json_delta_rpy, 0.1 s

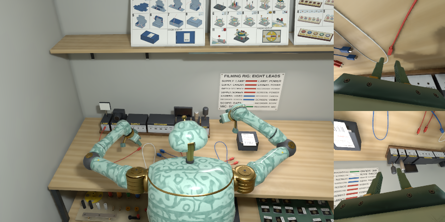R 563 -220 269, 66 22 -72, -33 94 -1, 40. L 616 317 58, 34 -28 -90, 63 78 0, 30. Base. Camera -775 37 1262, 82 5 -57, 3 -100 -4

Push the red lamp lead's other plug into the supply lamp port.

{"right": {"position": {"x": -0.9, "y": 0.1, "z": 0.7}}}
